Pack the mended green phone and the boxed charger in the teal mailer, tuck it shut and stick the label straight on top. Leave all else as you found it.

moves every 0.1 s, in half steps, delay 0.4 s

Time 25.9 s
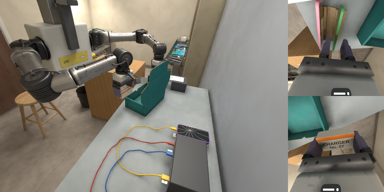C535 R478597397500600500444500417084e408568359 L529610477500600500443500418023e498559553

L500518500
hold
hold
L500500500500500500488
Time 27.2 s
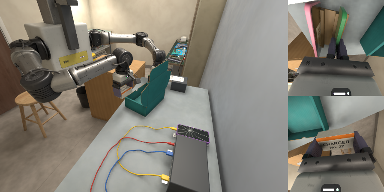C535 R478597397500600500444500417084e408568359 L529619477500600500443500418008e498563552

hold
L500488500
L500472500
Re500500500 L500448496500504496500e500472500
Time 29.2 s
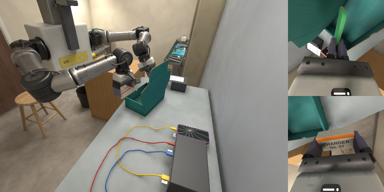C535 R478597397500600500444500417084e408568359 L515597432545586477418550528007e500550523

L500502494
hold
hold
hold
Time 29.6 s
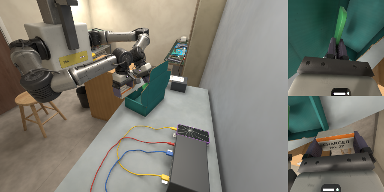C535 R478597397500600500444500417084e408568359 L513599422547582468432557546007e500550517

hold
L504518500
L506542496
L510568492
L512580490
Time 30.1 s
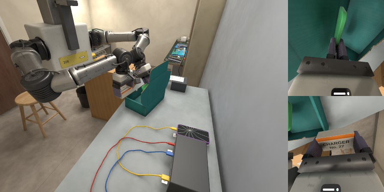C535 R478597397500600500444500417084e408568359 L513599422548582468432557546007e500550517

L512574492
L510556494
L510538494
L508528494500500500508
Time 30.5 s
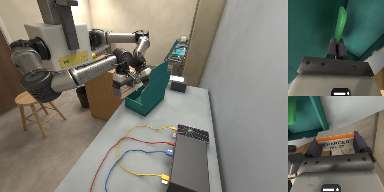C535 R478597397500600500444500417084e408568359 L515609421548582468432557546007e500558515

L504516496
hold
hold
hold
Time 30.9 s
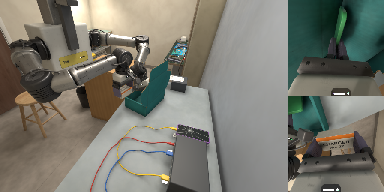C535 R478597397500600500444500417084e408568359 L517621419548582468432557546007e500564513

hold
L502500500500500500511
L500500500
L498502502500500502514
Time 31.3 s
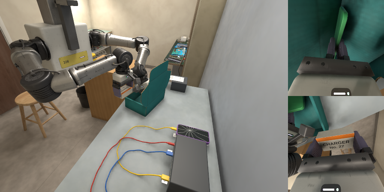C535 R478597397500600500444500417084e408568359 L517622419548582468432557546015e500564513

L496506504504500506500e500494500
L492510506506500510514e500492498
L490512506508500512500
L490514508510500512513
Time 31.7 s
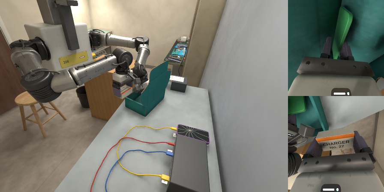C535 R478597397500600500444500417084e408568359 L517622419547582468432557546035e500564513

L490514506508500512500
L490516506508500512500
L490512506508500510500
L492508506
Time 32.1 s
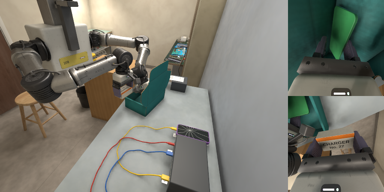C535 R478597397500600500444500417084e408569359 L515625420541587472428550548054e499564512

L494504506502500502500
hold
hold
hold
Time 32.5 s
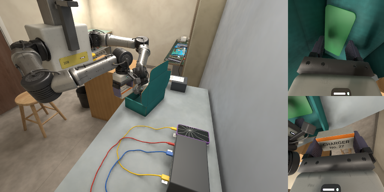C535 R478597397500600500444500417084e408569359 L513627422534591477425541551060e499565512

L496488502
L490474508500500500497
R502500504 L484452514500500502500
R508502510e508490506 L483434520498502504500
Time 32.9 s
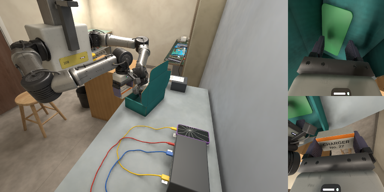C535 R478597397500600500444500417084e408569359 L513628422534591477424541551060e499565512

R523510529e523492521 L493420530494504512500
R541516549e541498539 L511416542489504520492
R558526574e558508562 L532416555483506528500
R569528588e566506578 L548414563479508533496
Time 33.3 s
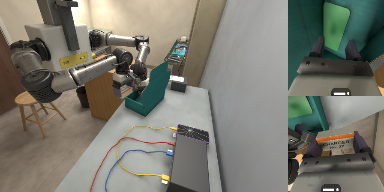C535 R478597398500600500444500417084e408568359 L509618425533591476424540551057e500560516

R573532592e567508590 L558418566479508535500
R569530588e559506592 L560420562479508537495
R556526572 L564424558477508537500
R541518551 L570428556477508535496
